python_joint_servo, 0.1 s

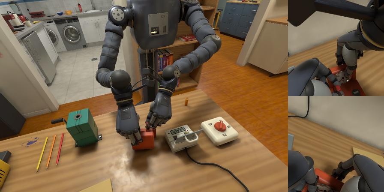R joints 32 28 -15 92 24 -80 33, 634 -290 82, 5 17 -98, 96 -27 0, 16, tips 15 30 124, 23 61 126, 6 62 125, -10 43 56, -22 42 51. L joints 69 -5 -86 63 41 -41 76, 594 -239 89, -5 -50 -86, -96 25 -9, 2, tips 15 -35 124, 16 -58 125, 6 -44 70, -10 -41 62, -21 -40 56. Torso joints 688. Camera 922 -329 513, -75 19 -63, 30 95 -7
right.servo_j([0.558, 0.484, -0.256, 1.612, 0.412, -1.391, 0.579])
right.gripper.move(0.016)
right.move_thumb(0.015, 0.030, 0.124)
right.move_index(0.023, 0.061, 0.126)
right.move_middle(0.006, 0.062, 0.125)
right.move_ring(-0.010, 0.043, 0.056)
right.move_little(-0.022, 0.042, 0.051)
left.servo_j([1.203, -0.086, -1.505, 1.105, 0.723, -0.709, 1.331])
left.gripper.move(0.002)
left.move_thumb(0.015, -0.035, 0.124)
left.move_index(0.016, -0.058, 0.125)
left.move_middle(0.006, -0.044, 0.070)
left.move_ring(-0.010, -0.041, 0.062)
left.move_little(-0.021, -0.040, 0.056)
torso.move(0.688)

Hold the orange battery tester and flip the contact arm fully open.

right.servo_j([0.557, 0.483, -0.257, 1.611, 0.411, -1.390, 0.579])
right.gripper.move(0.001)
right.move_thumb(0.018, 0.055, 0.114)
right.move_index(0.021, 0.046, 0.120)
right.move_middle(0.006, 0.051, 0.120)
left.servo_j([1.216, -0.060, -1.495, 1.136, 0.740, -0.722, 1.320])
left.gripper.move(0.000)
left.move_thumb(0.017, -0.050, 0.119)
left.move_index(0.019, -0.045, 0.120)
left.move_middle(0.006, -0.044, 0.067)
left.move_ring(-0.010, -0.041, 0.059)
left.move_little(-0.021, -0.040, 0.055)
